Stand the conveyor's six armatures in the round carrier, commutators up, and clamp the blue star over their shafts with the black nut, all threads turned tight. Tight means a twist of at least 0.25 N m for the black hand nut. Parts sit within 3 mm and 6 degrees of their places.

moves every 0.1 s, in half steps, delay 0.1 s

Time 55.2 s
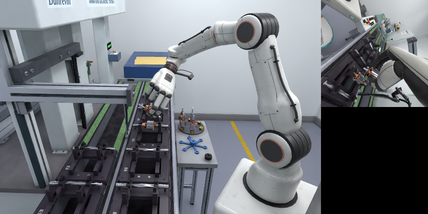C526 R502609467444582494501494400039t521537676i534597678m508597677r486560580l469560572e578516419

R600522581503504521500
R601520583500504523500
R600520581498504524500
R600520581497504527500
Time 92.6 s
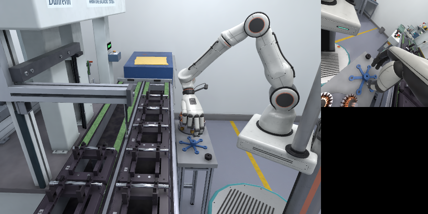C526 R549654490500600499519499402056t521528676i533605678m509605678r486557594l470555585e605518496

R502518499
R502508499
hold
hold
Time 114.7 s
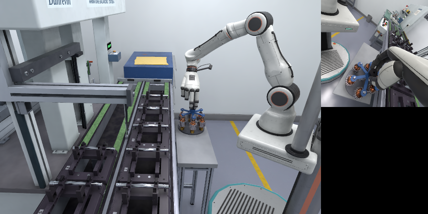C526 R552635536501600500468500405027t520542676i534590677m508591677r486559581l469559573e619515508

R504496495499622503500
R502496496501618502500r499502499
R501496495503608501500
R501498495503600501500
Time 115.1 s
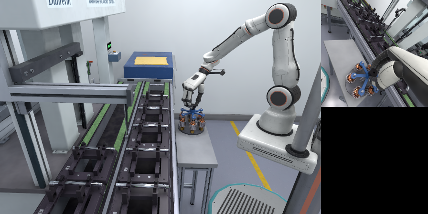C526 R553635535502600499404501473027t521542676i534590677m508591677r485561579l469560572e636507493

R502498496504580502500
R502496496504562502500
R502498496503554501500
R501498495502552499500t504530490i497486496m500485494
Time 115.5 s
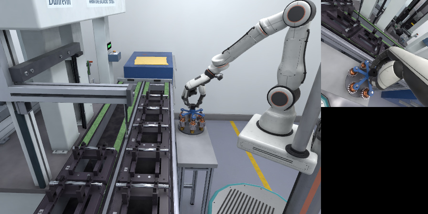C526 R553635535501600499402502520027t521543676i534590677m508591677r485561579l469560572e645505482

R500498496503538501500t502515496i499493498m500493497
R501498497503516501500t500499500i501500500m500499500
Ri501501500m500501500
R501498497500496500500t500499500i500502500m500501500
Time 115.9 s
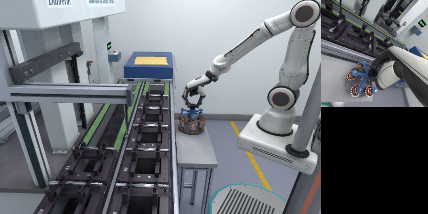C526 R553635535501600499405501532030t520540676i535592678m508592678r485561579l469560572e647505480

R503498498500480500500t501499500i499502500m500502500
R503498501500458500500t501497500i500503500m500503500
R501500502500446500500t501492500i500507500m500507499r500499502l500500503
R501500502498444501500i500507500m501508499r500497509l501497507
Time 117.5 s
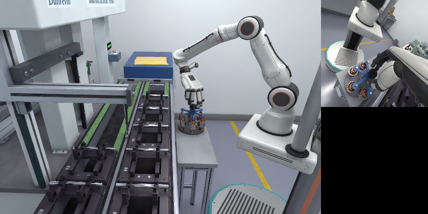C526 R552635536499600498575500434047t521532677i534601678m509601678r486557594l470556584e604522508

R499500498503384498500t500505500i500497501m500496500
R499500498503384498500t500511500i500492501m500490500
R499498498503396498500t500513500i499488500m500487500
R500496500504442500500t500503499i499497499m500498499
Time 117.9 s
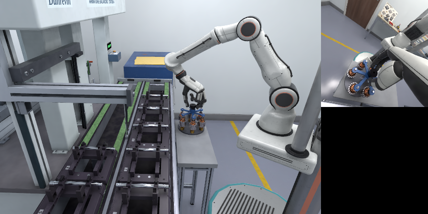C526 R552635535501600498600499506030t521541677i534593679m509593679r486557594l470556584e602520498

R500496500504482500500t501510497i499495498m500495497r500500498l500500498
Rt502523492i498489496m500489494r500500496l500500496
Rt504534488i498483495m499483493r500500496l501500496
R503496501501514502500t503532489i498483495r500500496l501501496
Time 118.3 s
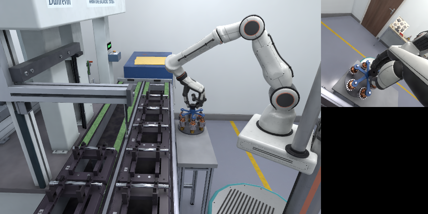C526 R552635535501600499600499508028t521544676i533593678m509593677r486557590l469556581e602520496

R504496502501558502500i498482495m499483494r500501496l501501497
R505496504500600500500t503528491i498484496m500486495r500501496l501501497
R506496503497616499500t504531489i497483495r500501496l501501497
R506496503498618501500m500487495r500501496l500501497
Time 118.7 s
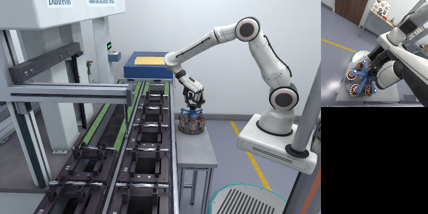C526 R552635536501600500586500449025t519544676i534591678m508590677r486557586l470558577e601523504

R508496502498618501500t506532488r500501496l500501497
R507496500497620502500r500501496l500501497
R507496500497618502500
R508496498497618502500r499502498l500501498
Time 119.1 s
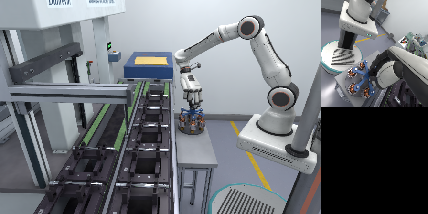C526 R552635536501600500504500400025t519544676i534591678m508590677r486558581l469559573e611519510

R508496498498618501500
R505496497498618501500
R504496495501620502500r500502499
R504496495501618502500
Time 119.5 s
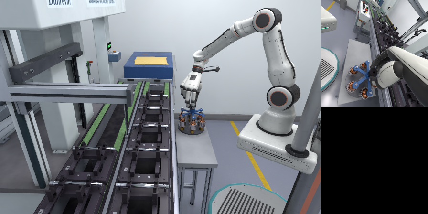C526 R552635536501600499433500426025t519544676i534591678m508590677r486560580l469560572e627511502

R503496494501612502500
R503496494503606501500
R503496494503586501500t508533488
R501496495503566501500
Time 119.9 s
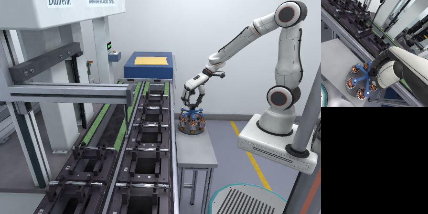C526 R553635535501600499400501493025t519544676i534591678m508590677r486561579l469560572e641505487

R501496495503554501500
R501498495503552501500
R501496495503542501500t504518494i498491497m500493497
R500496496501522502500t500502500i500499500m500499500
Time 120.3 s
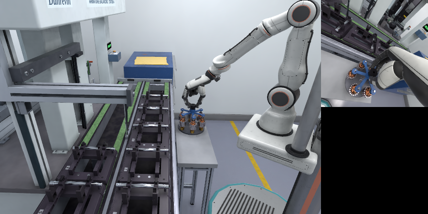C526 R553635535501600499405501531026t518544676i534592678m508591677r486561579l469560572e647505480

R500496496500504500500t500499500i500501500m500501500
Rt501499500i500502500m500501500
R501498497502484499500t501499500i500502500m500502500
R502498499500462500500t501498500i500502500m500502500
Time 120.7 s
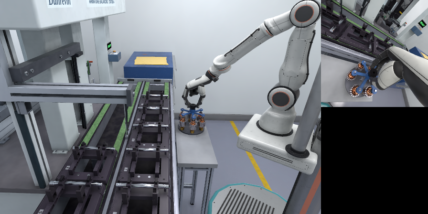C526 R553635535501600500404501528031t518541676i534594678m507593677r486561579l469560572e647505480

R502500499498446501500t502491500i500507500m501508500r500499502l500499502
R503500501498442501500t503490500m501510500r500497509l501497507
R501500502500434500500t502493500m502510500r500498506l501498505
R502500503498416501500i500501500m501502500r500496506l501498508
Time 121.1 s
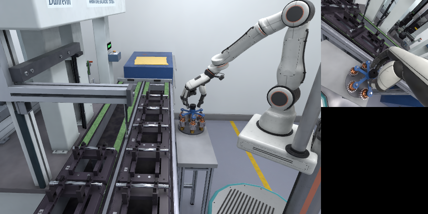C526 R553635534501600501401501484049t521532676i534600678m509603678r486558586l469557578e640505487

R502500503497400499500m500498500r500497505l501499506
R502500503497392499500
R502502503497384499500r500500503
R502502503499382498500r500501502l500500501
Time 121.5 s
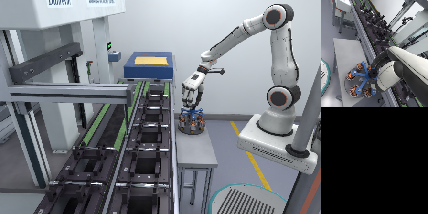C526 R553634535499600500452500412048t521532676i534600678m509601678r486556591l470556584e626511503

R502502503499382498500r500501502
R500502500499382498500r500501502
R500502500500384496500
R499502498502384496500
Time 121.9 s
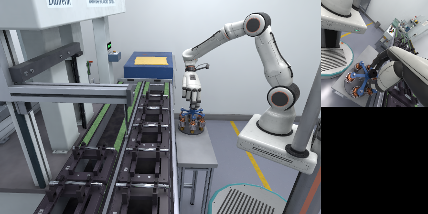C526 R552634536498600499538499408048t521532676i534600678m509601678r486557593l469556584e610520510

R497502499502384496500
R499500498502384496500
R499500498503386498500t501502500i500497500m500497500
R499498498504384500500t501508500i500491500m500492500
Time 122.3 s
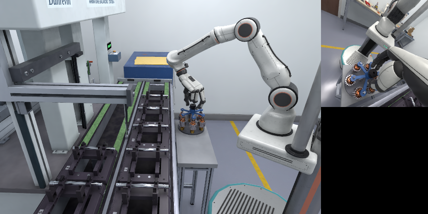C526 R552635536500600498595500469045t521533676i534599678m509600678r486557593l469556584e601522503

R499498498504396500500t500511500i500488500m500489500
R499496498503434498500t500510500i500490500m500489500
R500496500t500498500i499499500m501500500
R499498503503498501500t501506498i498495498m500497498r500500499l501500499
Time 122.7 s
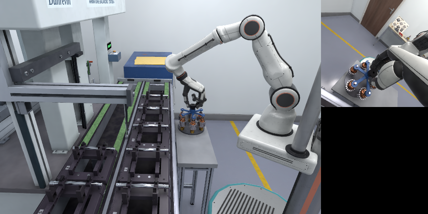C526 R552635535501600498600499509031t521540677i534593679m509593679r486557593l469556584e602520496

Rt502520494i498488496m500491495r500500496l501500496
R500498500t503532489i498482494m499484493
R500498500501512502500r500500496l501501496
R503498501501554502500t503531490i497480494m499482494r500500496l501501497
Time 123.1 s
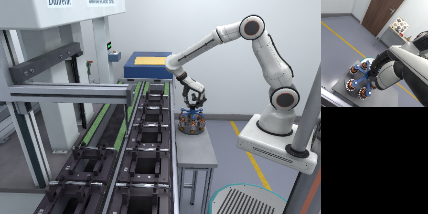C526 R552635535501600499600499506028t521543675i534592678m508593677r486557589l470556580e602520497

R504496502500598500500t503530490r500500496l501501497
R504496502500614500500m500484494r500501496l500501497
R504498502498616501500t505531489i497482494r500501496l500501497
R505496501498618501500
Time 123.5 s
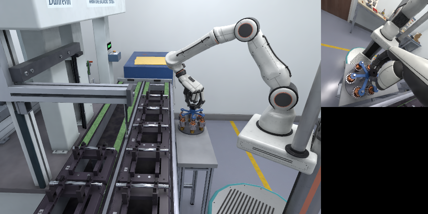C526 R552635536500600500567500426027t520543675i535590678m509591678r487557584l470558576e602523506

R505496501498620501500r499501496l500501497
R505496501498618501500
R504496500498620504500
R504496500499618503500t506531489r500502499l500501498
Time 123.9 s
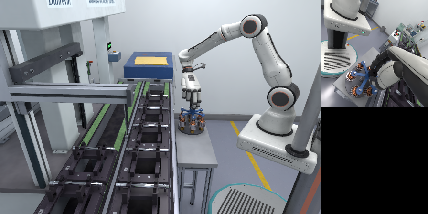C526 R552635535501600500495500400027t520543676i535590678m509591678r486558581l469559573e614518510

R504496500498618501500
R503496498500620500500
R503496498501620502500t507531489r499502499
R505496497503612501500
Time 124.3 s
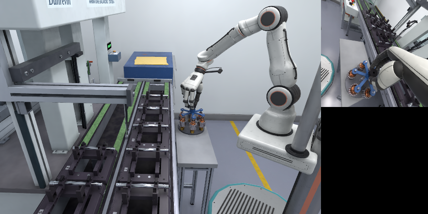C526 R552635535501600498414500450027t521543676i535590678m509591677r486560580l469560572e631509499

R504496495503604501500
R504498495503588501500
R504498495503568501500
R504496495503554501500
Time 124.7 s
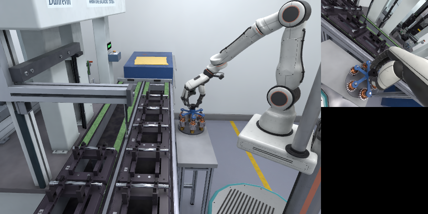C526 R552635535501600498400501503027t521543676i535590678m509591677r485561579l469560572e642505485

R504498495503552501500
R502498496503544501500t504519495i497489497m500490497
R502496496503524501500t501503499i500498499m500498499
Rt500499500i500501500m500501500
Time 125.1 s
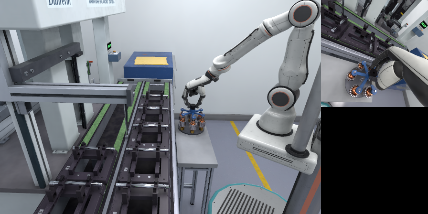C526 R552635535501600499405501532029t520542676i535591678m509593678r485561579l469560572e647505480

R502498496502498499500t501499500i500501500
R503498498500486500500t501498500i500502500m500501500
R503500498500464500500t501498500i500502500m500502500
R503500501500448500500t500493500i500508499m500507499r500498503l501498503
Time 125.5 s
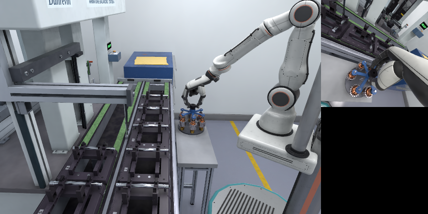C526 R553635535501600500402501520034t521540676i535594678m509595678r485561579l469560572e646505481

R503500501500442500500t500493500i499509499m500508499r500499505l500499505
R502498503498434501500t500494501i499506500m500506500r501496507l500497508
R502500503497416499500m500501501r501498508l500499504
R502500503497402499500i500499501r500500505l500499503
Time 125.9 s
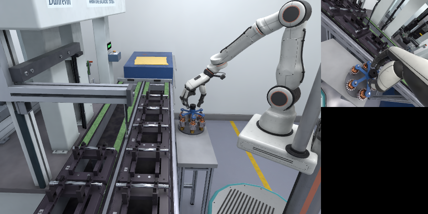C526 R553635535500600500409500460049t521532677i534602678m509602678r486557588l469557579e637506491

R502502503497392499500t501500500i500499500m500498500r499501505l501500502
R502502503499386498500r499500503
R502502503499384498500r500500503l501500502
R501500502499382498500r500499502l500500502
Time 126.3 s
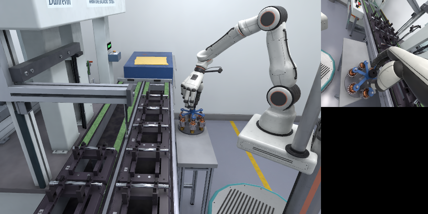C526 R553635535499600500461500408047t521532677i534601678m509601678r486558592l469557581e622513506

R501502502499384498500l500500502
R500502500501384497500
R500502500502384496500l501499501
R499502498502384496500l501499501
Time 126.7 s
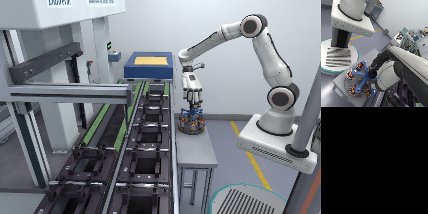C526 R552635536498600499546500411047t521532677i534601678m509601678r486557593l469557583e607521509

R499502498502384496500l501499501
R499500498503386498500t500502500i500497500m500497500l501499501
R499498498503384498500t500508500i500492500m500491500
R499496498503392498500t500511500i500488500m500488500
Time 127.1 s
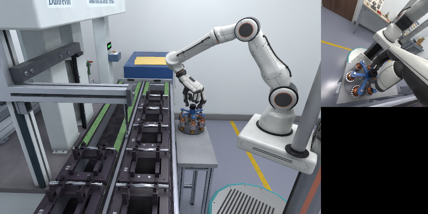C526 R552635536500600497599500488038t522537677i534596678m509595678r486557594l470555584e601522501

R499498498504432500500t500511500i500489500m500494500
R500496500504476500500t500503500i499500500m500501500
Rt500504498i499495498m500496498
Rt501518494i498489496m500488495r500501497l500501497
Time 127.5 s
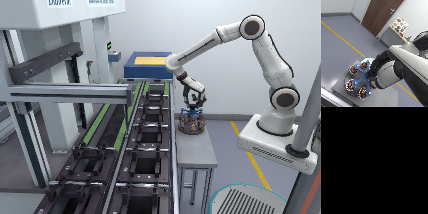C526 R552635535501600498600499509031t521541677i534594679m509594678r486557594l470555584e602520496

Rt503530490i497482495m499481493r500500496l501500496
Rt503532488i497481494m499481492r500500496l501501496
R501498502501528502500t503532489r500500496l501501496
R503498501501574502500r500500496
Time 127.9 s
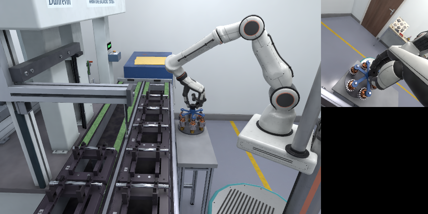C526 R552635536501600499600499494027t522543676i534591678m508591678r486557588l470557579e602520497

R504496502500606500500r500501496l500501497
R504498502498618501500m500482493r500501496l500501497
R504496502498620501500
R505496501498620501500r500501496l500501497
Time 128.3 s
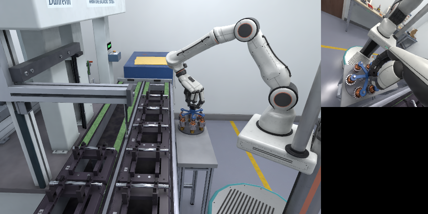C526 R552635536501600500560500420027t522543676i534590678m509591678r486558584l470558576e603523507

R505496501498620501500
R505496501498620504500t503533488r500501497l500501497
R504496500499620503500
R504496500498618501500r499502498
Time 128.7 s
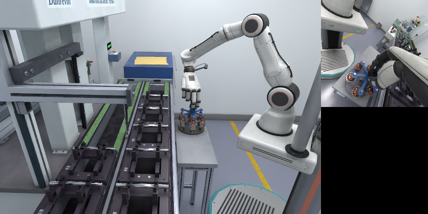C526 R552635536501600500487500401026t522543676i534590678m509591678r486559581l469559573e616517509

R503496498498620501500
R503496498501622502500
R503496498501618502500
R503496498501610502500
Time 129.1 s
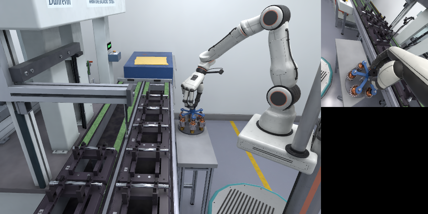C526 R552635535501600498410500456026t522543676i534590678m509591678r485560580l469559572e632508497

R503498498503600501500
R503498498503580501500
R503496498503562501500
R502498496503556501500
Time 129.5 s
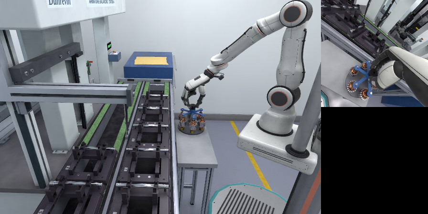C526 R552636535501600499401501512026t522543676i534589677m509591678r485560580l469559572e643505484

R502498496503552501500t502527491i497487496m499484494r500501499
R502496499502536499500t501512497i499495499m500493498
Rt500499500i500501500m501500500r500499500
R502498499t500499500m501501500r500499500
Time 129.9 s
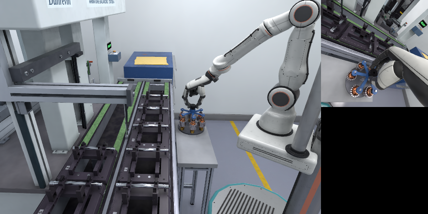C526 R553636535501600499405501532029t522542676i534591678m509592678r486560580l469559572e647505480

R503498498501494502500t500499500i500501500m500502500
R504498500500476500500t500498500i500502500
R503498501500454500500t500496500i500504500m500504499r500500501l500500501
R502500503500442500500t500492500i499509500m500508499r500497504l500499502
